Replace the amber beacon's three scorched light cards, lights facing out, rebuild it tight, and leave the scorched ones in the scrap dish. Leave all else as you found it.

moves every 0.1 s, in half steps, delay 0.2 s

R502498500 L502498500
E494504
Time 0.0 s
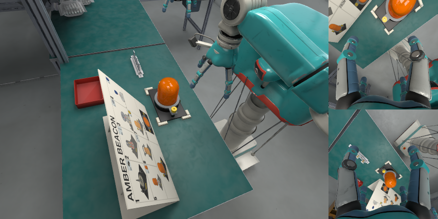C554 R527581443500600500541500409126t500427623i572500623m500572623r428500623e563543504 L550592349500600500458499591126t500573623i573500623m500427623r427500623e593557294

E481512
E472518
E475516
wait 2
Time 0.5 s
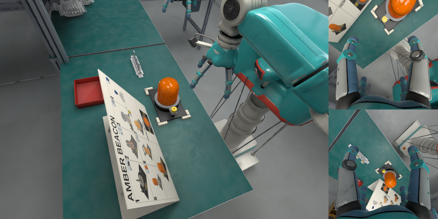C554 R527581443500600500541500409126t500427623i572500623m500572623r428500623e563543504 L550592349500600500458499591126t500573623i573500623m500427623r427500623e593557294

hold
hold
hold
hold
hold
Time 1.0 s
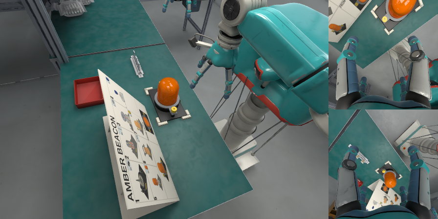C554 R527581443500600500541500409126t500427623i572500623m500572623r428500623e563543504 L550592349500600500458499591126t500573623i573500623m500427623r427500623e593557294

B504500500
B510500500
B512500500
R498498500
hold
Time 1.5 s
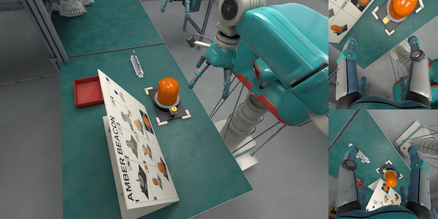C554 R523582441500600500541500409126t500427623i572500623m500572623r428500623e560543503 L547592348500600500458499591126t500573623i573500623m500427623r427500623e590557293

hold
hold
hold
hold
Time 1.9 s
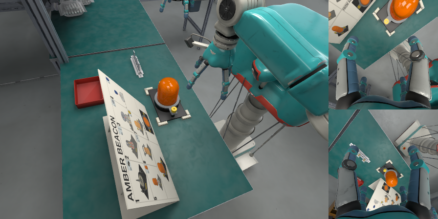C554 R523581441500600500541500409126t500427623i572500623m500572623r428500623e560543502 L547592348500600500458499591126t500573623i573500623m500427623r427500623e590557293

hold
L502496502
hold
hold
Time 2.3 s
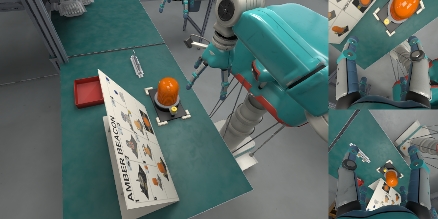C554 R523581441500600500541500409126t500427623i572500623m500572623r428500623e560543502 L547592348500600500458499591126t500573623i573500623m500427623r427500623e590557293

R502498500 L502498500
R502508500e490524500 L502510500e498514498
R500526500e480554503 L500526500e496532498
R498542502e478572503 L498542500e494546496
R498550502e480574503 L500550500e492552494
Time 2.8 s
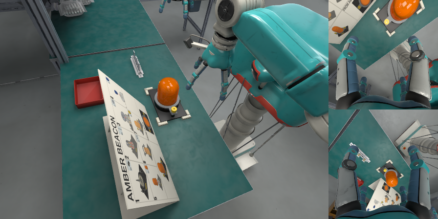C554 R524583441500600500541500409126t500427623i572500623m500572623r428500623e558548503 L547594348500600500458499591126t500573623i573500623m500427623r427500623e589560292

R502548502e484568503 L502550500e492550494
R502542500500500500500e486558500 L502542502e494544496
R502534500e488552498 L502534502e494540496
R502534500e488554498 L502532500e494540496
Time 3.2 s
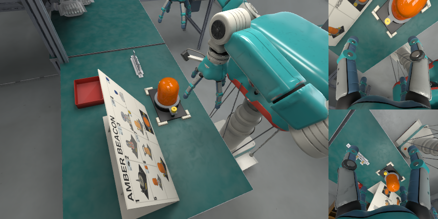C554 R523594441500600500541500409126t500427623i572500623m500572623r428500623e554563503 L546605348500600500458500591126t500573623i573500623m500427623r427500623e588571291

R504528502e486556498 L502528500e494540498
R504516502e486548496 L504514502e494528500
Re490526496
hold
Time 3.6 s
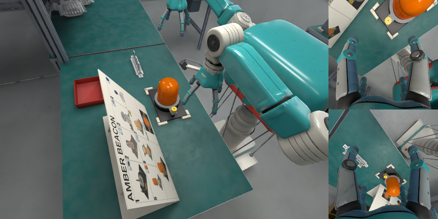C554 R523601441501600500541500409126t500427623i572500623m500572623r428500623e551574503 L546612348500600500458500591126t500573623i573500623m500427623r427500623e586578291

hold
hold
hold
R496508486496506500500t500508500i492500500m500492500r508500500 L496502502502514502500t500492500i491500500m500509500r509500500e502496498
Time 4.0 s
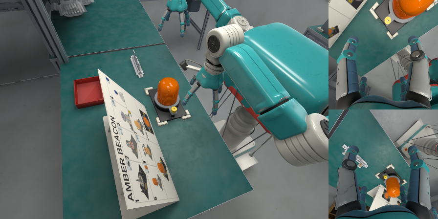C554 R523601441501600500541500409126t500427623i572500623m500572623r428500623e551575503 L547612348500600500458499591126t500573623i573500623m500427623r427500623e586578291

R489518468490512498500t500512500i488500500m500488500r512500500 L490504502506532502500t500488500i488500500m500512500r512500500e504494496
R480532449486518494500t500511500i489500500m500489500r511500500 L484508503508552504500t500489500i489500500m500511500r511500500e502504494
R474542433482522491500t500509499i490500499m500490499r510500499 L480514503510566508500t500491499i490500499m500510499r510500499
R469550419478528489500t500506500i490500500m500490500r510500500 L476516503512576512500t500494500i489500500m500511500r511500500
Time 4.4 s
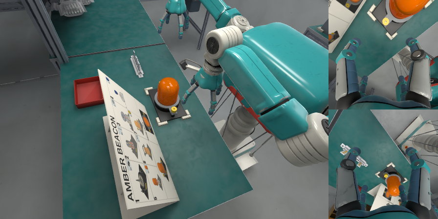C554 R522604436501600495536495407113t500437624i563500624m500563624r437500624e548576500 L545613348499600503473497596113t500563623i563500624m500437624r437500624e587578290

R467554413476530487500t500505500i489500500m500489500r511500500 L474516503512582514500t500495500i489500500m500511500r511500500
R467558413473530485500t500505500i488500500m500488500r512500500 L474516503513586516500t500495500i488500500m500512500r512500500
R469560417475530485500t500506500i489500500m500489500r511500500 L474518505511584518500t500494500i488500500m500512500r512500500
R474564431477528485500t500508500i489500500m500489500r511500500 L474518505509584522500t500492500i488500500m500512500r512500500
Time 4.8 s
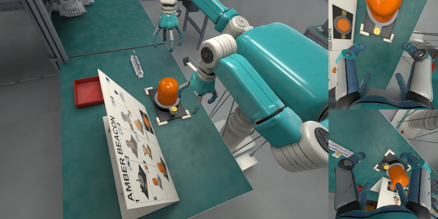C554 R515616418508597478515477404093t500445623i551500623m500551623r449500623e539581494 L539617349495599514531489595093t500556623i551500623m500449623r449500623e586585288

R480566449479526485500t500508500i488500500m500488500r512500500 L476518505509584524500t500491500i488500500m500512500r512500500
R491570472483520485500t500509500i488500500m500488500r512500500 L474516503509584526500t500491500i488500500m500512500r512500500
R500570488486516488500t500508500i488500500m500488500r512500500 L474518503507584528500t500492500i488500500m500512500r512500500
R506556492492510494500t500512500i488500500m500488500r512500500 L476522505507582530500t500488500i489500500m500511500r511500500
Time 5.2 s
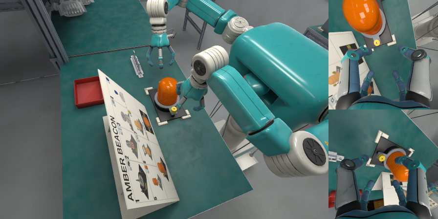C554 R509630405513591461492462408071t500454623i538500624m500538624r462500624e534588490 L533621350491596525581492558070t500546623i537500623m500463623r463500623e585592287

R506536490496504498500t500512500i494500500m500494500r506500500 L480526505505582534500t500488500i494500500m500506500r506500500
R504516492t500512500i495500500m500495500r505500500 L486538500505580536500t500488500i496500500m500504500r504500500
R502504498t500504499i493500498m500493498r507500498 L492548500505576536500t500496499i493500498m500507498r507500498
Rt500515494i476500489m500476489r524500489 L498552502503568534500t500485494i476500489m500524489r524500489
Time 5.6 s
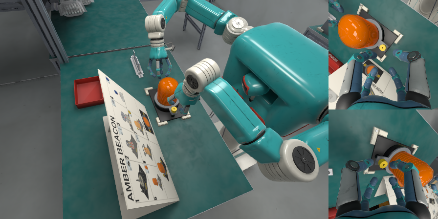C554 R510641402515588456485458411046t500467623i527500624m500527624r473500624e534591491 L528626351488593536599513501046t500533623i527500623m500473623r474500623e585601285

Rt500503499i496500499m500496499r504500499 L500552504501554530500t500496499i498500499m500502499r502500499
Rt500513496i486500493m500486493r514500493 L498546510501534518500t500488496i487500494m500513494r513500494
Rt500497503i512500505m500512505r488500505 L496536514500516508500t500503503i512500505m500488505r488500505
Ri511500504m500511504r489500504 L498518510i510500504m500490504r490500504
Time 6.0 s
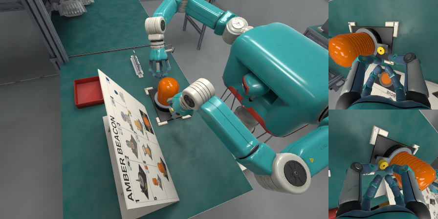C554 R510642402515588456485458411023t500477621i514500619m500514619r486500619e534591491 L527638352485589544584535459023t500522621i514500619m500486619r486500619e587610282

R502496500 L502506504
Rt500498501
hold
hold
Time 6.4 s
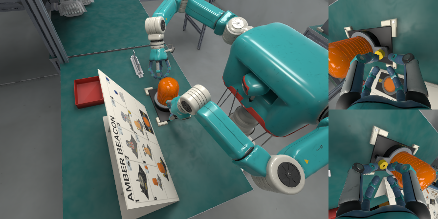C554 R510642402515588456485458411034t500475623i523500623m500523623r477500623e534591491 L526642353485588545582536456034t500524623i523500623m500477623r477500623e587612283

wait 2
R502496502 L502494500
hold
L502494502
R502496500
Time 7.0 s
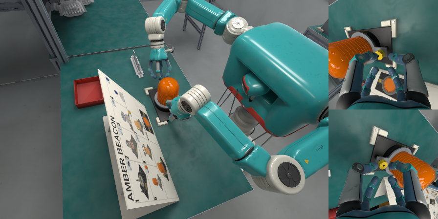C554 R510642402515588456485458411036t500475623i525500623m500525623r475500623e534591491 L527642353485588544582536456036t500525623i524500623m500476623r476500623e587612283

hold
R504498500 L502498502
R506510498 L504506512500498500500
R508522496 L505514522500496500500
R508528492500500502500 L503520524500496502500
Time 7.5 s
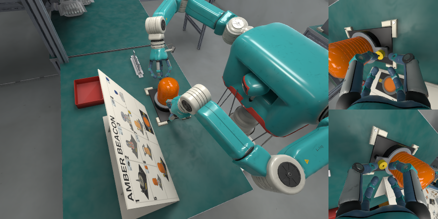C554 R510642402515588456485458411036t500475623i525500623m500525623r475500623e534592491 L527642354485588544582536456036t500525623i524500623m500476623r476500623e587612283

R508526490 L501520520
R508520490 L500520514500498500500
R504516494 L498516512
R502508496
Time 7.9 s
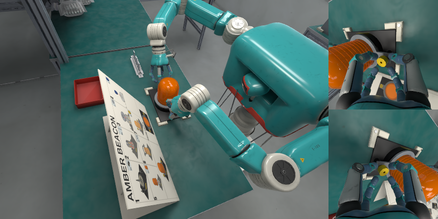C554 R512648400514589456485457411036t500475623i525500623m500525623r475500623e533594490 L527647358484588544583536458036t500525623i524500623m500476623r476500623e586614285

R502500498
R502496500
hold
Rt500504500i496500500m500496500r504500500 Lt500496500i496500500m500504500r504500500
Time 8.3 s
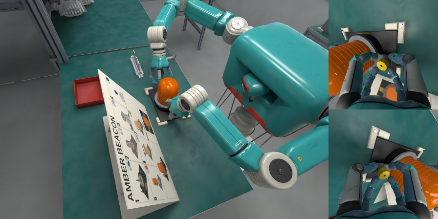C554 R512650399514589456485458411036t500475623i525500623m500525623r475500623e532595489 L527648359484588544583536458036t500525623i524500623m500476623r476500623e586615286

R502496500502496504500t500505500i495500500m500495500r505500500 L502498500498496496500t500495500i495500500m500505500r505500500
R502496500504490508500t500505500i495500500m500495500r505500500 L502498500496490492500t500495500i495500500m500505500r505500500
R502498500504482510500t500505500i495500500m500495500r505500500 L502498504496482490500t500495500i495500500m500505500r500500499
R502498500504474514500t500504499i495500498m500495498r505500498 L502498504498474486500t500497499i495500498m500505498r507500497
R500496500501460520500t500505497i492500496m500492496r508500496 L502498504499460480500t500492496i488500494m500512494r515500494
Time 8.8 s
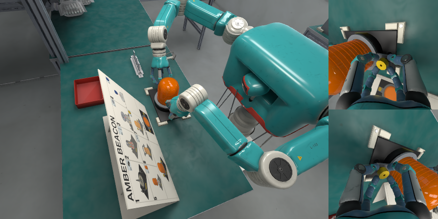C554 R512650399513590458492459409027t500480623i520500623m500520623r480500623e532594488 L526648359485590541587532462028t500521623i520500623m500480623r477500624e585614287

R502496500499444526500t500505497i492500496m500491496r508500496 L500498504501444474500t500487492i481500489m500519489r523500489
R502496502493422534500t500507497i490500496m500488495r510500496 L502496502507422468500t500493496i486500493m500513493r518500492
R502496502489406538500t500508497i490500496m500487495r511500496 L502496502513406462500t500493497i485500492m500513494r520500491
R502496502489414534500t500508497i489500496m500486494r512500495 L502496500513412466500t500493496i484500491m500515492
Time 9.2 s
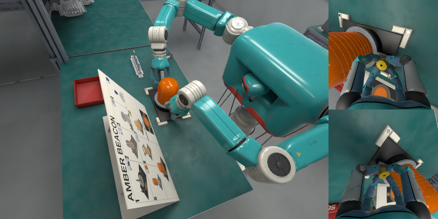C554 R512650399512592463530461413022t500483622i516500622m500518623r483500622e531595487 L526648359486592536598517494019t500516621i518500622m500483621r479500623e584612289

R502496502491434528500t500509496i489500495m500485493r514500493e500500500 L502496500511432474500t500494497i485500492m500513494r511500495
R502496502495462516500r515500492 L502496500508462486500t500495497i488500494m500510496r509500496
R502496502498486506500i489500495m500484492r516500491 Lt500493497i486500493m500511496r511500495
Rt500510495i487500495m500482491r519500490 Lt500491495i484500491m501513494r514500493
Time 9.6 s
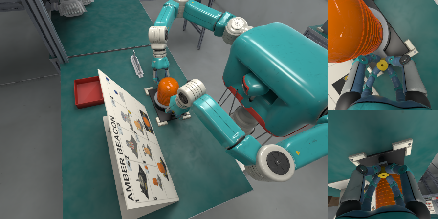C554 R512650399512592463579469447020t500484622i515500621m500518623r483500623e531596487 L526648359486592536587493549019t500516621i517500622m500484620r483500621e584612290

Rt500512494i486500494m500481490r520500488 L504496500500500500500t500490495i482500490m501515493r516500492
Ri485500493m499480489r521500487 Lm501515493
Rm499480489 Lm501514494
R502496502498496502500t500509496i490500496m499485494r516500492 L502496500502496498500t500492496i484500492m501512495r513500494
R502496502494476510500t500503499i496500499m500495498r506500498 L502496500504476490500t500494497i487500494m501509497r510500496
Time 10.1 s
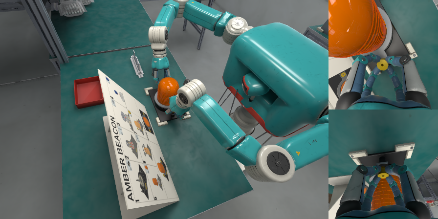C554 R512650399512592463580469449019t500484622i514500621m500517622r483500623e531596487 L526648359486592536586493551018t500516621i517500622m500484620r484500621e584612289

R502496502493450520500t500501500i499500500m500499500r501500500 L504496500507450480500t500496498i489501495m501507498r508501497
R502498500489424532500m500499500 L504496500511424470500t500497498i491501495m502505499r506501497e502510500
R502498500487406538500t500501499r502500499 L504498500515406463500i492501496m502503499r505501497
R502498500485398541500i499500500 L502498500517400459500t500497498i493501496m502502499r504501498
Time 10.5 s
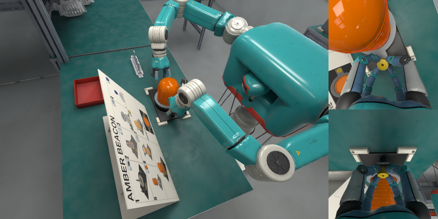C554 R512649399512592463593477472022t500483623i515500621m500518623r481500624e531597487 L526648359486592536569483570020t500517622i517500622m500484621r483500622e584613290

R502498500485396541500t500502499 L502498500517398459500i494501497m502502500r503501499
R502498500485396543500r504500498 L502498500515398459500i495501498m502501501r502501500
R504498500485396543500t500503499m500499499r505500498e500504500 L504498500515398461500t500497499i496501499m502500501r501501500
R504498500485396541500m500498499r506500498 L502498500515398461500t500496498i496501498m502501500r502501499
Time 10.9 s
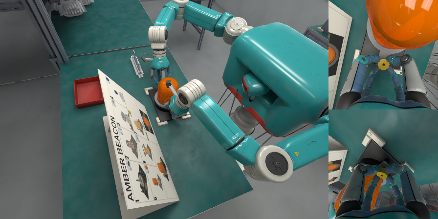C554 R512650399512592463589507545021t500483623i515500621m500518623r480500625e531600487 L526648359486592537497463593022t500518622i517500621m500484621r483500622e584614290

R504496500487396540500t500504498i497500499r506500498 L502498500515398459500i497501499m502501500r502501499
R502496500487396542500t500505498 L502498502515398459500i497501499m502501500r502501499
R502496502485396543500r505500497 L504498502515398459500i498501500m502501500r502501499
R502496502485396543500t500506497i495500498 L504498500517398461500i498501500m502502500r503501499
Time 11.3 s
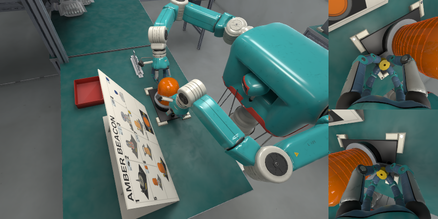C554 R512650399512592463527533590022t500482623i516500622m500517623r482500624e530601487 L526648359487592536426466558022t500518622i516500621m500483622r482500622e584614290

R502496502485396543500t500507497r505500498 L502498500517398461500i498501500m502502500r503501499
R502496502487396540500t500508496 L502498502515398459500i498502499m502501499r504502498
R502498502487396540500i494500497e500504500 L502498502515398459500t500497499i498502499m501501499r505502497e500512506
R502498502485396543500t500508496i493500496m500498499 L502498502515398459500i499502500m501500499r505502497
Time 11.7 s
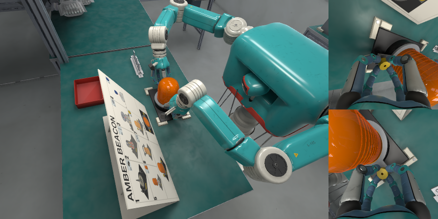C554 R512649399512592463447538576022t500482623i517500622m500517623r483500622e530604487 L526648359486592537401490486021t500518621i516500621m500483622r481500623e584615290

R502496504485396543500t500508496i492500496 L502498502515398459500i498502500m501502499r505502497
R500498504487396542500i491500495 L502498502515398459500i499502500m501502499r506502497
R500498502487396542500i490500495r503500500 L502498500515398459500t500499500i498502500m501502500r505501498
R500498502485396541500t500507497i489500495m500497499 L502498500515398461500t500500501i500502500m501501500r503501499
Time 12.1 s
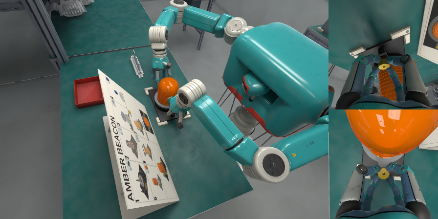C554 R512649399512592463402518512021t500484622i518500623m500518623r484500622e530605487 L526648359486592536439521424021t500517621i516500621m500482622r481500622e584617291

R500498502485398541500t500507497i488500494 L502498500515400461500i499501500m501502499r503501499
R500500502489412534500i488500494 L502498500513414466500t500499500i499501499m501504498r504501499
R500500500493434526500i487500494m500496498e500500502 L500498502511434474500t501500500m501503499r502501500
R500502500495462516500t500505498i487500494m500495498 L500498500506462486500m501504498r502501499
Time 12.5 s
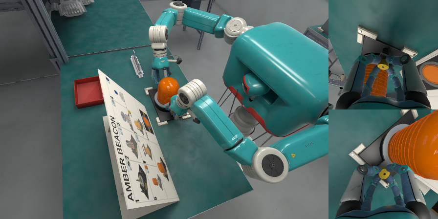C554 R512649399512592463420487442019t500486621i517500622m500519623r483500623e530608487 L527648359486592536512538408023t500517622i516500622m500481623r481500622e584618292

Lm501503499r501501500
Rt500504499i487500493m500494497 Lm502503499r501501500
Rm500493497 Lm502503499r501501500
R500498500500500500500t500503499i486500493 Lm502504499
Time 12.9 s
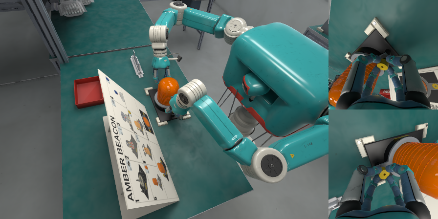C554 R512649399512592463437478425019t500486621i516500622m500519623r483500624e530607487 L527648359486592536537539415023t500517622i516500621m500481623r481500622e584619292

Rt500503499i486500493m500493497r505500498 Lm502504498r502501499
Rm500492497 Lm502504498r502501499
Ri486500492m500492496 Lm502504498
R500498500500500500500t500502500 Li499499500m502504499
Ri485500493m500491496 Li499499500m502504499
Ri486500493m500491496r506500497 Li499499500m502504498
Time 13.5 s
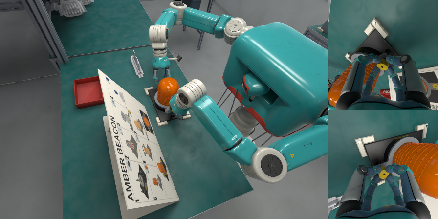C554 R512649399512592463438478425019t500486622i515500621m500519623r482500624e530607487 L527648359486592536536539415023t500517622i516500621m500481623r482500622e584619292

Rm500491496 Lm502504498
Rt500502499 Lm502504498r501500500
R500502502498504498500t500494499i497500496m500499496r498500497 L500498500502502502500m501502499
R498506502496510496500t500491500i500500498m500501497r497500497 L500498500504504504500i501500500m500500501r499500500
R498506502496514494500t500490500i503500499m500502497r496500497 L502498500506510506500t500502500i502500500m500498500r498500500
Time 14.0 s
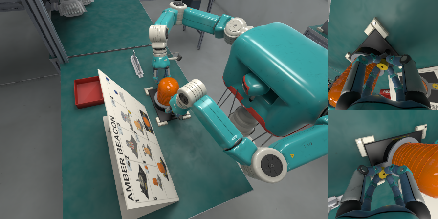C554 R512648399513592462438478425020t500484622i513500620m500518622r481500623e530607487 L527648359486592537536539415023t500517622i517500622m500481623r481500622e584619292

R498504502496518490500t500494501i505500502m500503500r496500500 L502498500506514508500t500503500i503500500m500497500r497500500
R498504502498526486500i507500503m500504501r496500502 L502498500504524514500t500504500i504500500m500497500r496500500
R500504502499538480500i508500504m500504503 L500496500501536520500r498500500
R502502500503558472500i510500505r498500502 L500496500495556528500t500503501i503500501m500497500r498500501
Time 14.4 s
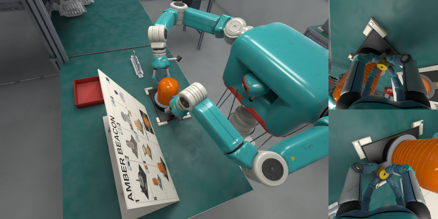C554 R512649399514590458427480434033t500475623i516500619m500521620r477500621e531608489 L527648359485589542523545414029t500520622i519500622m500478623r479500622e585621289

R502502500511578462500i510500505m500502502 L502498500489576538500i503500501m500498500r498500501
R500498500514592453500 L502498502486588545500t500502501i503500501
R500496500516598451500i501500500 L502498502482594547500t500502501i503500501
R502496500516600451500 L500496502482594547500r499500500
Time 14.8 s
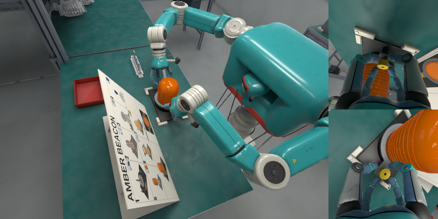C554 R512650399515588456402506481036t500475623i526500624m500525623r475500623e532607490 L527648359484588544466537414034t500523623i522500622m500476623r477500623e586620288

R502498500516602449500 L502496500484596547500t500501500r499500500
R502498500516602449500e500482500 L502498500484596547500
R500498502516602449500 L502498500482596549500
R502496502516602449500 L502498500482596549500
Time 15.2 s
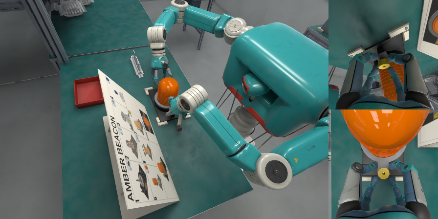C554 R512650399515588456424539552036t500475623i525500623m500525623r475500623e532604490 L527648359484588544410505457035t500524623i524500623m500476623r476500623e586619287

R502496500516602449500 L502496500482596549500
R502496500516600449500 L500496500484594547500
R502496500516602449500 L500498500484596547500e500502502
R502498502516602449500 L502498502482596547500
